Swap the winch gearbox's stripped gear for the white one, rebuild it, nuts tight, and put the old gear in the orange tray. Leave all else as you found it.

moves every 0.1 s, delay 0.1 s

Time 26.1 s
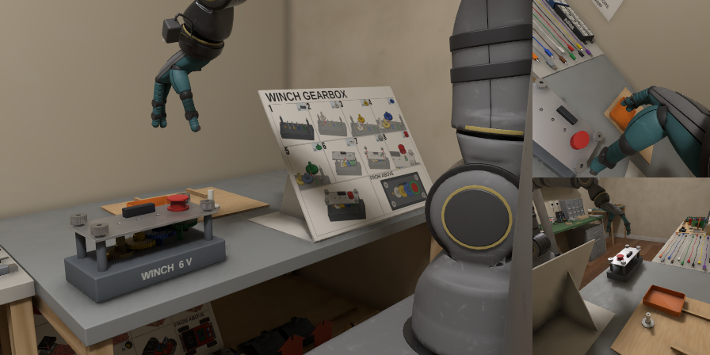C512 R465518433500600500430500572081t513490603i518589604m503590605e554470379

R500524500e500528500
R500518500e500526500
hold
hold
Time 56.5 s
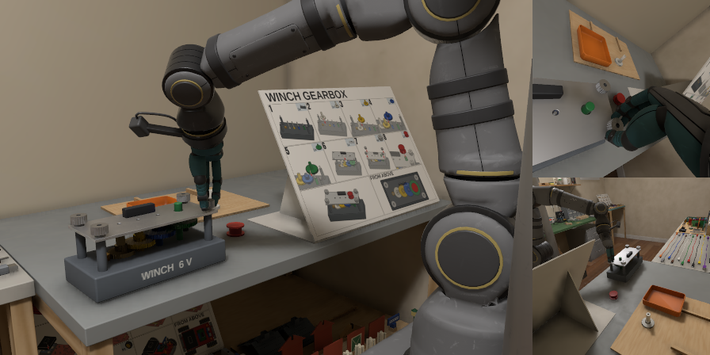C512 R476546433500600498493502600015t514526604i520553606m505553605e551479380

R501500500501432500500t500514495i498491497m500493497
R501500501501437501500i498490497
R501500501501441502500t500512496
R501500501500442502500t500512496
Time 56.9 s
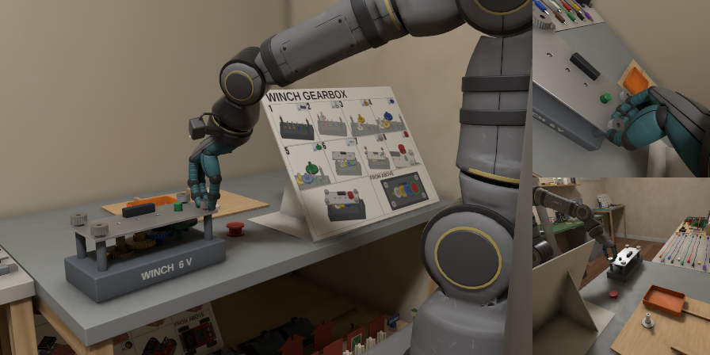C512 R476546432501600499429502570015t513527604i520554606m505554605e560478376

R501500501500442501500
R500500501500439501500
R500500501500435501500
R499500501500430502500
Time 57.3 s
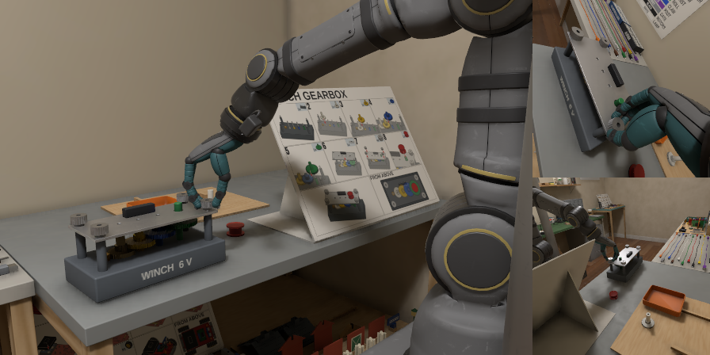C512 R476546433502600500401502512015t513527604i520554606m505554605e557478381

R499500501500428502500
R499500501499435502500
R500500500499449502500t500510497i499493498m500493498
R500500500499486501500t500505499i500498499m500498499
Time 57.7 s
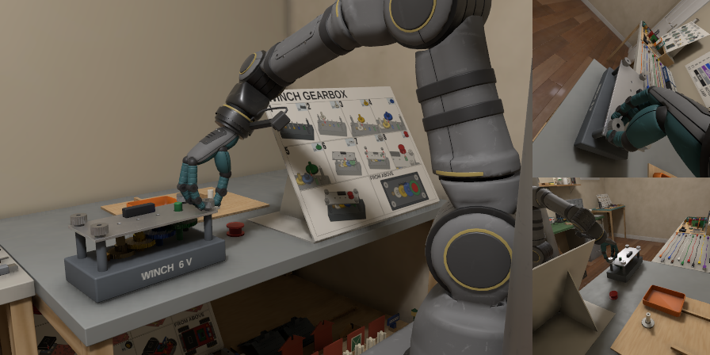C512 R476546433500600501417501444015t513525604i520553605m505553605e542481389

R500500500499524501500t500501500i500501500m500501500
R500500500499555500500t500499500i500502500m500502500
R501500500499569500500i500502500m500503500
R501500500500570500500t501499500i500503500m500503500
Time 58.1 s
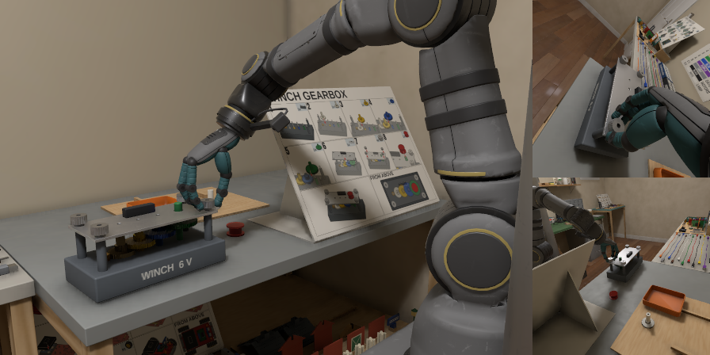C512 R476546433501600500405501470019t512524604i521554605m505555605e546480387

R500499500500565501500t500497500i500503500m500504500
R499498501501561501500t500498500
R498497501501558501500
R498497501501557501500m500499500
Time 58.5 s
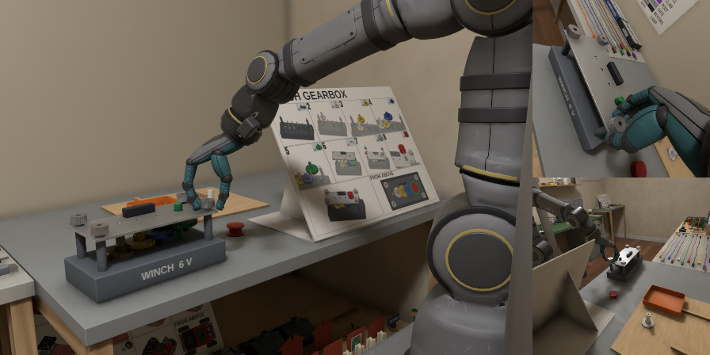C512 R476547432502600499412502548024t513522604i521558605m505560605e561478378

R498498501501559501500
R499499501502563501500t500499500i500502500m500499500
R499499502502568500500t500498500
R499498503502572500500i499501500
